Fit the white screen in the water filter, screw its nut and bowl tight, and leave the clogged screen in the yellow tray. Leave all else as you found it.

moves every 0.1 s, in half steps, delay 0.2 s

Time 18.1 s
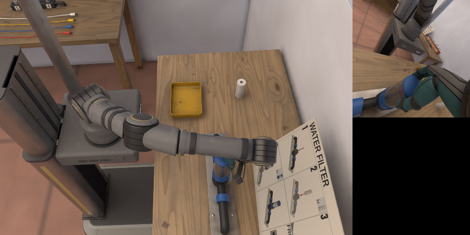C556 R525719356500600500431500572051t515507605i518570605m503570605e468669354

R500500500500592500500t499497500i500504500
R498498500500624500500i500501500
R498498500502638500500t499500500e388440452
R498496502502642500500
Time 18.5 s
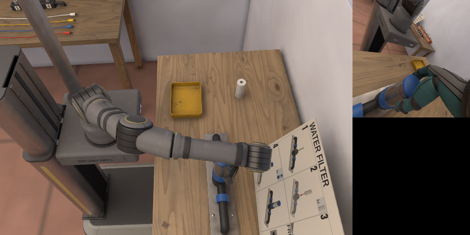C556 R525719356500600499456501590061t514502605i518576605m503575605e465667351

R500498502504642499500
R500498502502642500500
R500500500502642498500
R500500500502642498500
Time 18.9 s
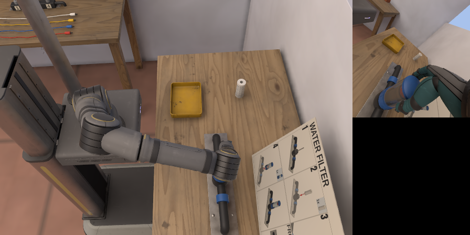C556 R525719356500600499536501593061t513502605i518576605m503576605e446656345

R500500500502642498500
R502502498500634500500
R502504498500624500500
R502500498500610498500
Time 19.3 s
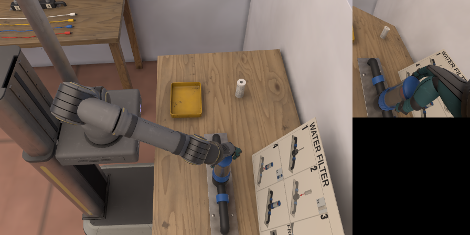C556 R525719356499600500593501537061t513502605i518576605m503576605e434639357

R502496498500594498500
R502492500500582498500
R504492499500574498500
R502494502500578498500
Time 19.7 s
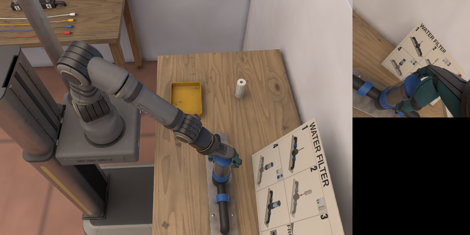C556 R525720356499600501597501475061t513502605i518576605m503576605e437629379

R502496500498588498500
R504496497496598499500
R505496493496612499500
R505496493496626501500
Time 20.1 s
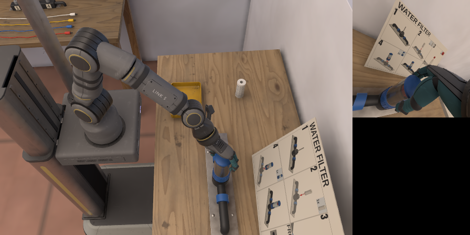C556 R525719357499600502575502434061t513502605i518576605m503576605e440628389

R503498495498636500500
R502498498498640500500
R500500498498642500500
R498500500498642502500
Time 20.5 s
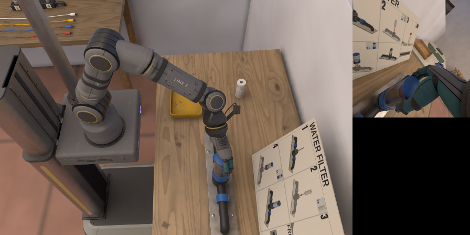C556 R525719355501600501513501401061t513502605i518576605m503576605e450632391

R498502500498642502500
R498502502500640502500e586584472
R498500500500640502500
R498500500502636502500i500498500m500498500
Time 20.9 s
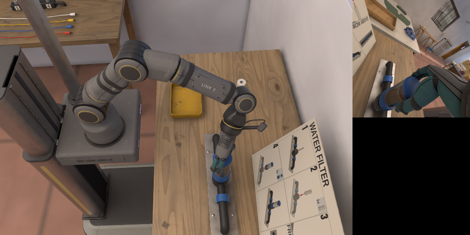C556 R525719355501600500435501424061t513502605i518576605m503576605e466642391

R498500500500602502500t500503500i500495500m500495500
R498500500500558502500
Ri500495500m500495500
Rt500503500i500495500m500495500
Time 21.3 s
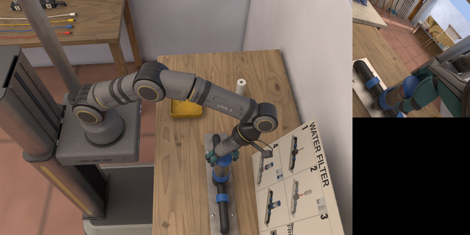C556 R525719355500600499401500486057t513504605i518573605m503573605e476655384

Rt500503500i500495500m500495500
Rt500503500i500501500m500499500
Rt500500499i500499500m500499500
R502500500502496500500t500508499i500494499m500497499
R502500498500462500500t501516499i499488499m500493499
R502500498500418500500t501520498i499485498m500492498
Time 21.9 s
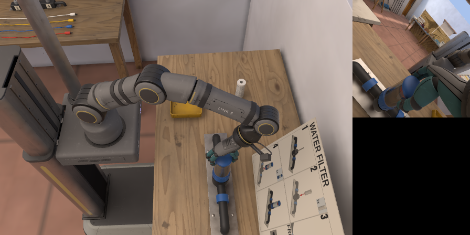C556 R525719356500600500400500490051t513506605i518570605m503569606e477657383

R502498500500380500500
R502498500500364500500t501520497i500484498m501490498
R502498500500358500500
R502498500498358500500e411420514
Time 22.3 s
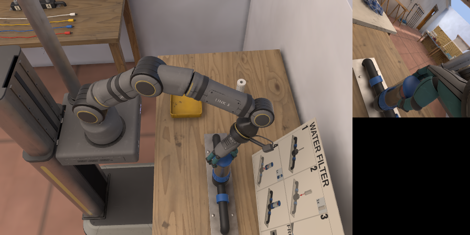C556 R525719355500600500410500455047t513509604i517568605m503568605e474651387

R502498502498358500500t501521497
R502498502500360500500
R503498504500360500500
R503498504500362500500
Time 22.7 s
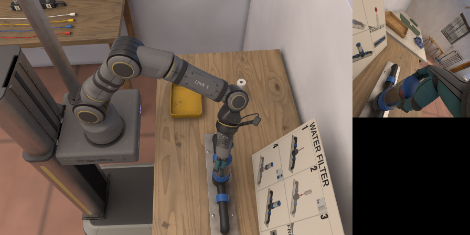C556 R525719355500600500463500407047t513508604i518567605m503567605e460637391

R501498504500374500500
R501500504500390500500
R499500504502404500500
R500500502502414500500
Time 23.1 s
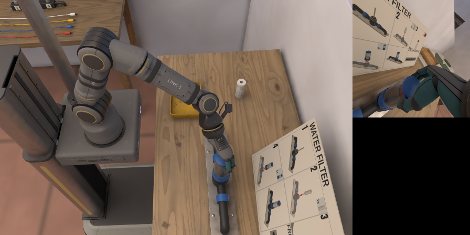C556 R525718356499600500551500414047t513508604i518567605m503567605e445630391

R500500500500424500500
R500500500500430500500
R500502500500432500500
R500502500502422502500e481514420
